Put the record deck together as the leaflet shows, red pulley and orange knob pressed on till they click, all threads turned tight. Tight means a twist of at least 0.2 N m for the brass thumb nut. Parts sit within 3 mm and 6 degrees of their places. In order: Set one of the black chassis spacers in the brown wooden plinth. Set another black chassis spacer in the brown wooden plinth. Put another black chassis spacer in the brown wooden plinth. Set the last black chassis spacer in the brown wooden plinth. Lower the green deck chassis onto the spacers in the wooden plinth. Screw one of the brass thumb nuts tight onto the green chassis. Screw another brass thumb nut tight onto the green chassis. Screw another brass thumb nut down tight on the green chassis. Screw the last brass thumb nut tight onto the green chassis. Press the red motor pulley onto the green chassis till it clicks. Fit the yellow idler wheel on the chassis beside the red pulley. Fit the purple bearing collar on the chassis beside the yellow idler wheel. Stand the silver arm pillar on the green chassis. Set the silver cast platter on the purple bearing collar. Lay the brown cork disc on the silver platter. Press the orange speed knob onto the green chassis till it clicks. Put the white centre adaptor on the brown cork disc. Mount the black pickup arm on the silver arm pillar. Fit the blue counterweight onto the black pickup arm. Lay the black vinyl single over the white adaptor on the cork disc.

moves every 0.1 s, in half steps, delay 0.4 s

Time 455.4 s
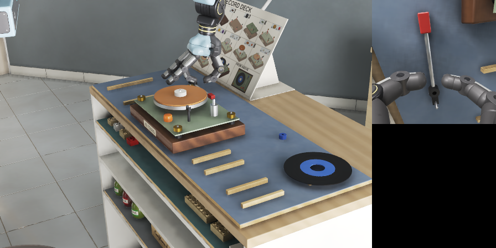C525 R507688738483599495406483472022t500476658i530622659m500521660r470622659e475541666

R500528497500502497500
R500526500
R500518500
R501510498
R500508500
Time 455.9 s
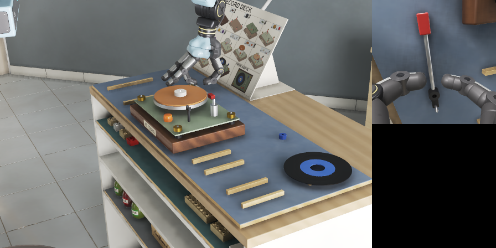C525 R506690737484599495405483472022t500476658i530622659m500521660r470622659e475543666

R500506500
Rt500499501
hold
Rt500502502i500502498m500496500r500502498
Rt500503501m500495500
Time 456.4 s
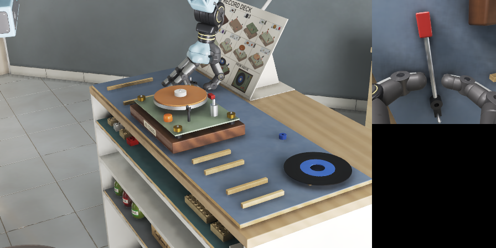C525 R506694737485599495405484473021t500477657i530622659m500521660r470622659e475546667

Rt500504501m500495500
Ri500503497m500495500r500503497
Rt500503501m500495500
Rt500503501m500495500
Rt500503501m500495500
Rt500504500m500495500
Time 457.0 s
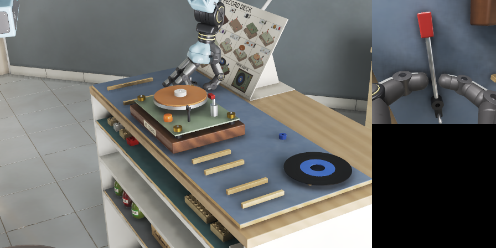C525 R507695737485599495405485473014t500480657i530621660m500517660r470621660e475545667

Rt500504500m500495500r500504496
Rt500504500m500499500
Rt500501499m500497498r500504497
Rt500503498i500501499m500492495r500501499
Rt500506496i500496503m500488492r500496503
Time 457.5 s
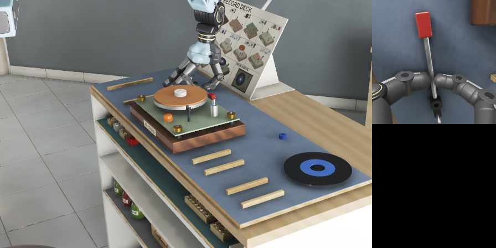C525 R507695737485599495405485473003t500483658i530621661m500510661r470621661e475545667

Ri500493505m500489494r500492506
Rt500504498i500495504m500493497r500492506
Rt500502499i500501499m500497499r500492506
Ri500505496
Ri500506496r500498501
Rr500501499
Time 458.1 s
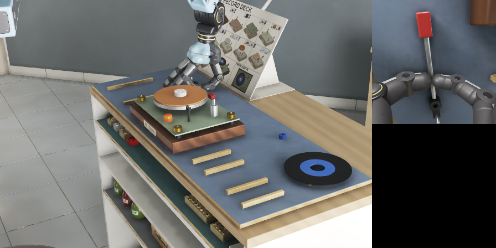C525 R507695737485599495405484473000t500484657i530613666m500507659r470617663e475546667

hold
hold
hold
hold
hold
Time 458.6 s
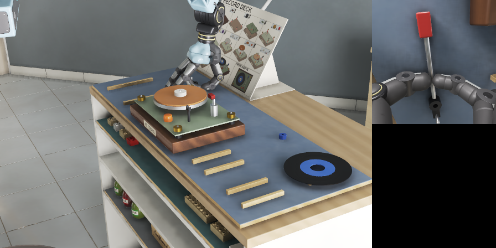C525 R507695737485599495405484473001t500484657i530614666m500508659r470610668e475546667

R497500500
R497496500
R497492500
R498486499r500501499
R501484498t500503499
R501480498i500499501m500496498r500499500
R500482500t500504499i500498501m500495498r500498501
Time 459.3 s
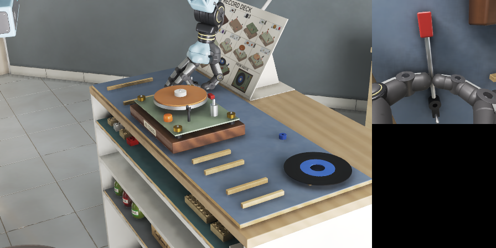C525 R506694737485599495405484473001t500484657i530616664m500508659r470611667e475545667

R500484500m500494497r500497502
R500490500t500505498i500498501m500493497r500496503
Rt500506497i500494504m500492495r500495503
Ri500492505m500491495r500495503
Rt500507496i500492505m500490494r500495503
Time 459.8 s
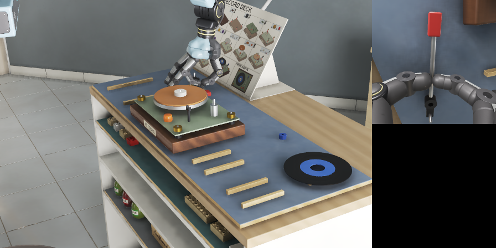C525 R506690737485599495405484473000t500485657i530615665m500507660r470611667e475542666

R498498499i500493504m500489494r500495503
R498488499t500508496i500493504m500488493r500494503
R498472499i500493504r500494503
R500444493500502500500i500494503r500495502
R500420483499506502500
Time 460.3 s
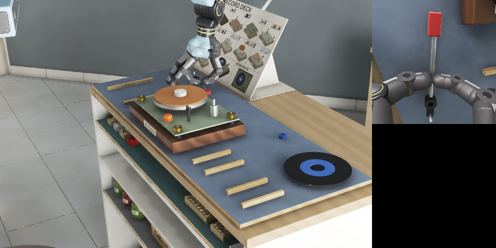C525 R506689737485599495405484473000t500485658i530606671m500507660r470604672e475541666

R499402463499516502500i500496501r500497501
R498398440500528500500
R497410410500540500500
R496428387500548500500
R497456373502554501500
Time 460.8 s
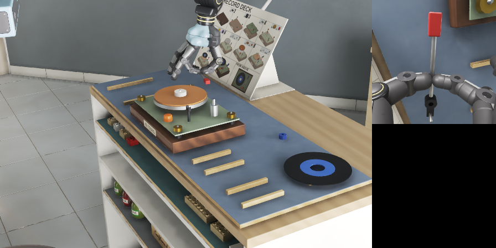C525 R506676735485599495404484476000t500485658i530597675m500507660r470596675e473532663

R498478368502556501500e477446405
R497494366499558502500e478460411
R498498368499558502500
R498500368499556502500
R496500370499556502500
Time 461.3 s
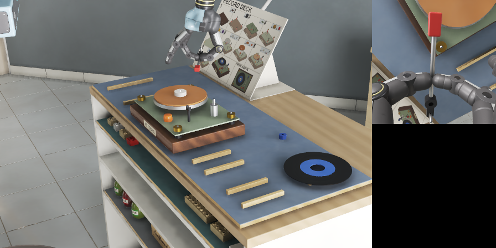C525 R506658712486599501402485510000t500485658i530595676m500507660r470595676e467508643

R496500370498556499500
R495500372498556499500
R496500384498550499500
R497506400499542502500
R498518427499532502500
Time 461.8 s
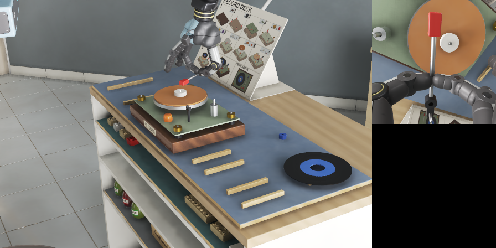C525 R505657675488599509423485562000t500485658i530595676m500507660r470595676e460498622

R499530453498522499500
R500532476498510499500
R500526493
R500514500
R500506500
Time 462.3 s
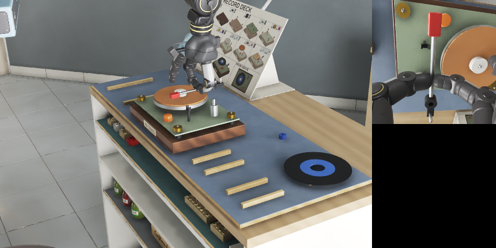C525 R505660649492599512453486587000t500485658i530595676m500507660r470595676e454494608

hold
hold
hold
R502502501503502500500
R503504502
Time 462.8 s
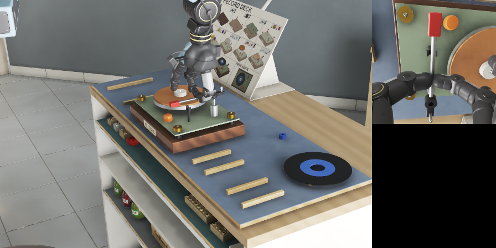C525 R505664647493599512455486588000t500485658i530595676m500507660r470595676e456497608

R502506501502500501500
R500506503
R499508502
R500510500
R500512500
R500512500
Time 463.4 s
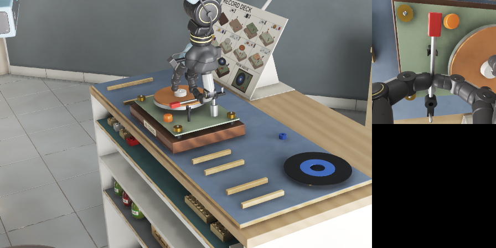C525 R505665647493599513455485588000t500485658i530595676m500507660r470595676e456498607

R500510500
R500512500
R500512500
R500510500
R500510500
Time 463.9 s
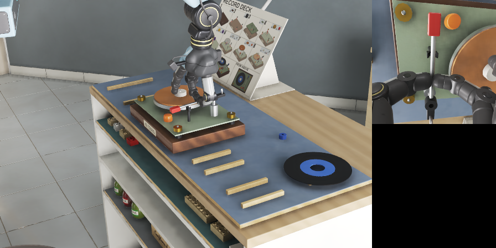C525 R505668647493599513455485588000t500485658i530595676m500507660r470595676e458500607

R500510500
hold
R500500500
hold
hold
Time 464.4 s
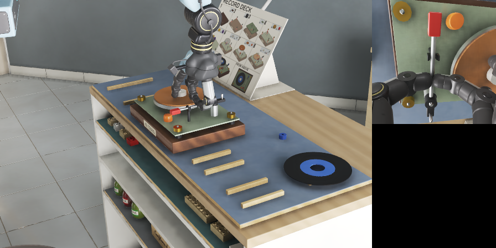C525 R505671648493599513455485588000t500485658i530595676m500507660r470595676e459502607

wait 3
Rt500505497m500493496
Rt500501500m500499500
Rt500499500m500501500
hold
Rt500498500m500501500
Rt500498500m500502500
Rt500495500i500502499m500506500r500502499
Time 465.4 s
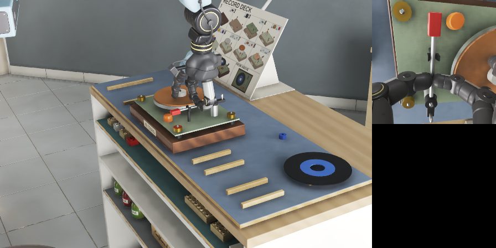C525 R505671648493599513455485588000t500485658i530595676m500508660r470595676e459502607

Rt500492500i500514493m500511500r500514493
Rt500494500i500517491m500509500r500517491
Rt500498500i500520488r500520488
Rt500501500i500516489r500516489
Ri500511491r500512491
Ri500506495
R500498500i500504497r500503497
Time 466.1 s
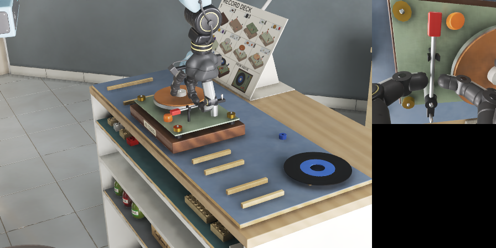C525 R505671648493599513455485588016t500478658i530606670m500517660r470606670e459502607

R500490500t500497500m500503500
R500476500t500493500m500506500
R506462499500504500500t500493500m500507500
R517454497500514500500i500501499
R541462494498530499500
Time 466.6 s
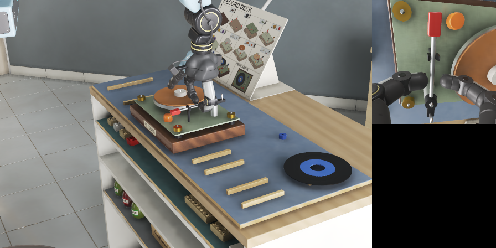C525 R505671648493599513455485588017t500479658i530624657m500519660r470624658e459502607

R573480490496550499500
R602494487494570498500i500502498
R625500483491586499500
R636508481490594500500
R642524483492596501500
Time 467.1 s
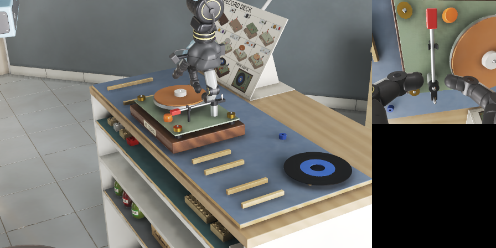C525 R509662647494599513465486593031t500472658i530623658m500526660r470624657e456496607

R634544484492590501500
R615560483492578501500
R598570486493566500500e545614564
R580578491494554501500
R563584493496542499500
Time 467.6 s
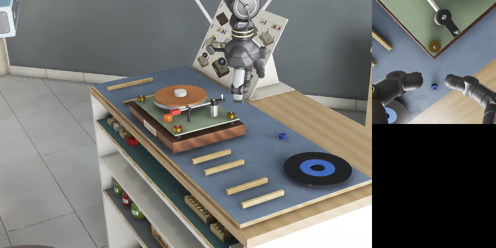C525 R541663643501600507539493592032t500471658i530623659m500527660r470624657e465506623

R537572492497524498500
R515550496500510497500
R502524497
R498510499
hold
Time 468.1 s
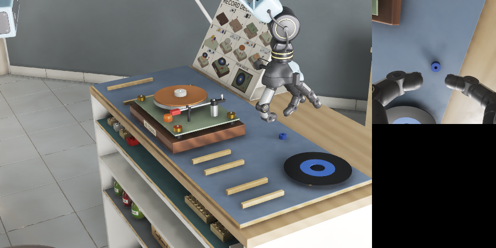C525 R565682640500600502583499556032t500471658i530623659m500527660r470624657e476537636

hold
R497506500
R496514499
R496526499
R497530500
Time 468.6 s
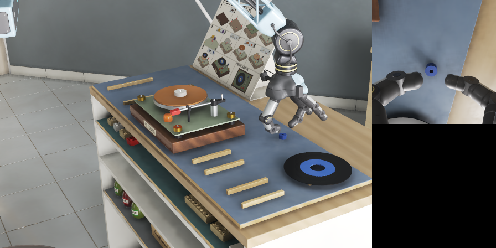C525 R567688639501600501585499553032t500471658i530623659m500527660r470624657e477544637

R497528500
R500518500t500502500i500502498m500498500
R500512500t500505500m500495500
Rt500505500m500495500
R500506500m500495500
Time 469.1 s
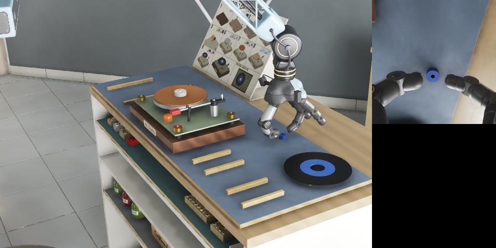C525 R566693639501600501585499553032t500471658i530623659m500527660r470624657e478547637

Rt500503500m500495500
Rm500495500
Rt500503500m500495500
Rt500504500m500495500
Rt500500499m500498499
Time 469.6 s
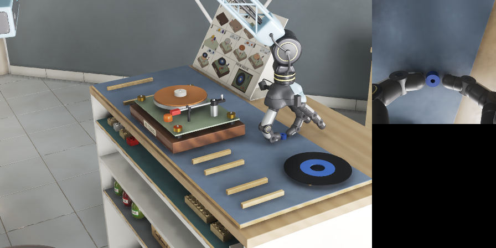C525 R566695639501600501585499553024t500475658i530622660m500522660r470624657e478550637

Rt500502499i500501499m500496498r500497503
Rt500503498i500496503m500493496r500493506
Rt500504499i500493506r500493506
Rt500505499i500492506m500493497r500492506
R499500502i500494504r500492506
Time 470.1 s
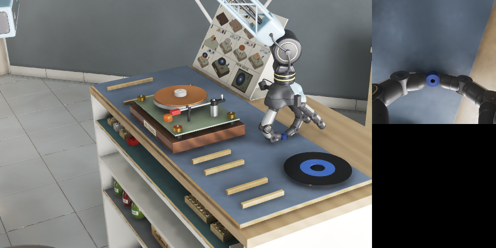C525 R566695639501600501585499553019t500476658i530622660m500518660r470624657e478550637

R499486502i500495503r500492506
R499468502500502500500i500494504r500492505
R493434503500508500500i500493504m500493497r500492505
R481408506500520500500r500492505
R465394512500538500500i500496502r500492505
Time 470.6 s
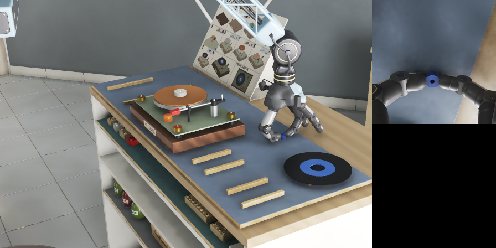C525 R566696639501600501585499553017t500476657i530612667m500517659r470616664e478550637

R450396519500556500500i500496502r500494503
R435402525500572503500i500496502r500497501
R424410527500584503500
R418436530500592503500i500496502r500497501
R418464530500594503500
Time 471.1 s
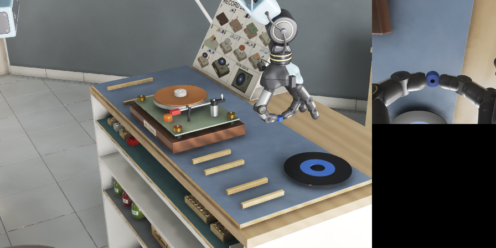C525 R562678640502600501592498540017t500477657i530603673m500517659r470602673e475530639

R419488531500592503500r500496501
R422496531499592502500
R423498529499586502500
R429500528499580502500
R446510521499562502500
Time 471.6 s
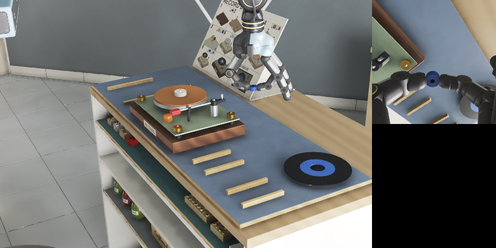C525 R543659647502600500594499466017t500477657i530597675m500517659r470597675e464503654

R461522514500544503500
R478528507500524503500
R492528501
R499518502
hold
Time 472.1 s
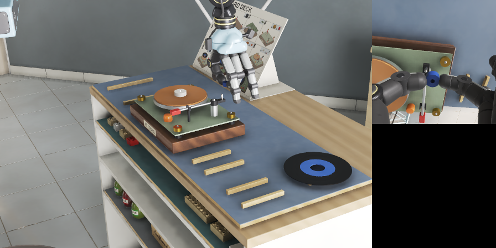C525 R525659654501600499547498412017t500477657i530597676m500517659r470594676e457496670

R500500500
hold
hold
R502502501
R502506501
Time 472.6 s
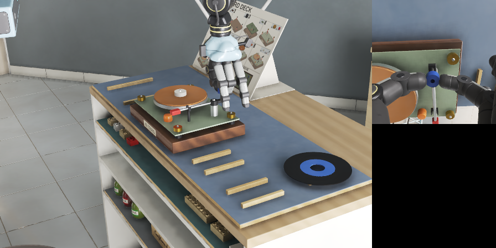C525 R522665655499600499537499407017t500477657i530597676m500517659r470594676e458499672

R502508501501500498500
R500510500
R500510500
R500512500
R500512500
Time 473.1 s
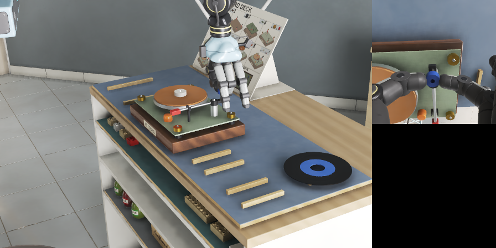C525 R522665656499600499538499407017t500477657i530597676m500517659r470594676e459499672

R500512500
R500510500
R500510500
R500510500
R498510499
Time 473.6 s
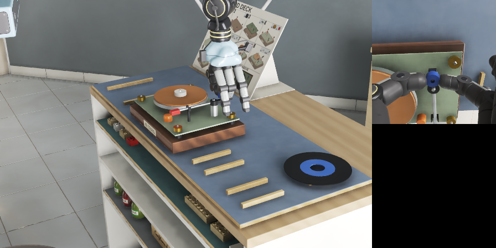C525 R522669656500600499538499407017t500477657i530597676m500517659r470594676e460501671

R498508499
R500500500
R500498500
hold
hold
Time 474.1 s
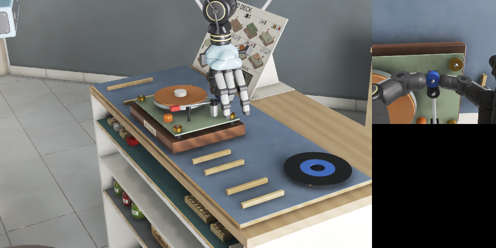C525 R522671656500600499538499407016t500477657i530597676m500516659r470594676e461503671

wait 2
Rt500504498i500499500m500495498
R498500499t500502499m500497499
Rt500499500i500501500m500499500
Ri500501500m500501500
Rt500499500
Rt500499500m500501500
Rt500498500i500503498m500503500r500504498
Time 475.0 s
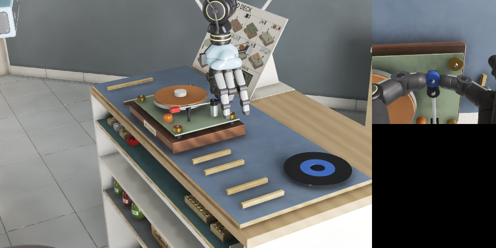C525 R522671656500600499538499407017t500477657i530596676m500517659r470594676e461503671

Rt500495500m500506500
Ri500505498r500505498
Rt500498500i500514492m500504500r500513493
Rt500501501i500516490r500515491
Rt500501501i500513491r500519488
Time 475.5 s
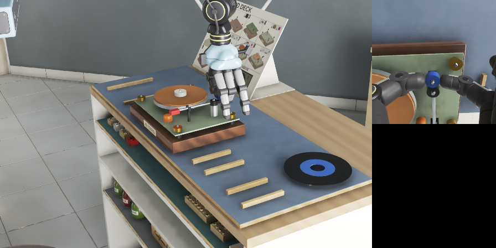C525 R522671656500600499538499407022t500475657i530598675m500520659r470596675e461503671

R500498500i500511491r500515490
R500488500t500497500i500509492m500504500r500511492
R500472500t500493500i500507494m500508501
R503454500500494500500t500490502m500510502
R508442496500484500500t500489507m500511507
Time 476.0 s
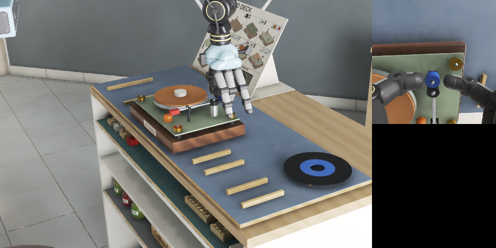C525 R522671656500600499538499407029t500472658i530616664m500524660r470616663e461503671

R517452493500464500500t500488512m500511512r500501499
R528474488498446499500t500489514m500511514
R539494483497428500500
R544500480499416502500
R547500479500410500500
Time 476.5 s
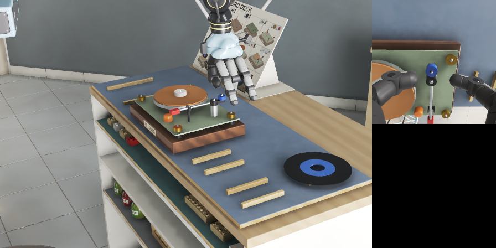C525 R523661655501600499545499411052t500462662i530624657m500537665r470624658e458497670

R548500477501408498500
R548500480501406498500
R548500480501408498500
R547500479501408498500
R547500479501408498500
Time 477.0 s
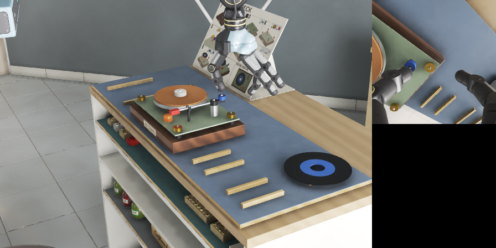C525 R533659651501600499589499455071t500452675i530624657m500546677r470624657e461497658

R548500480501408498500
R547500479501408498500
R547500479501408498500
R549500479501408498500
R548500480501410498500
